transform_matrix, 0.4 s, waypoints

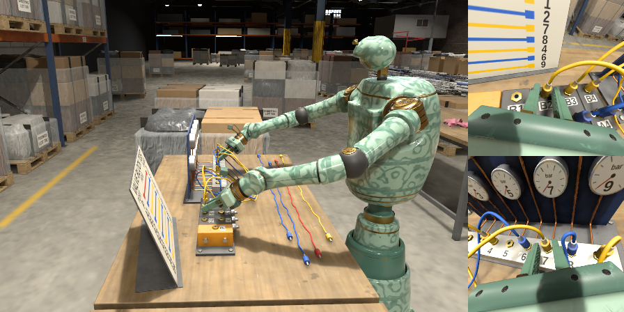R 689 -299 87, 77 29 -57, 35 -94 0, 24. L 732 285 86, 79 -27 -55, -31 -95 2, 24. Base. Camera 688 1447 610, -4 -96 -28, -100 4 1
right matrix: 0.532 0.354 0.769 0.689 0.201 -0.935 0.291 -0.299 0.822 0.000 -0.569 0.087; gripper: 0.024
left matrix: 0.527 -0.313 0.790 0.732 -0.158 -0.950 -0.271 0.285 0.835 0.018 -0.549 0.086; gripper: 0.024
base: 0.000 0.000 0.000

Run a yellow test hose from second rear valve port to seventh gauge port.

right matrix: 0.548 0.378 0.746 0.667 0.240 -0.926 0.293 -0.309 0.801 0.018 -0.598 0.111
left matrix: 0.538 -0.338 0.772 0.712 -0.204 -0.941 -0.270 0.290 0.818 -0.013 -0.576 0.109
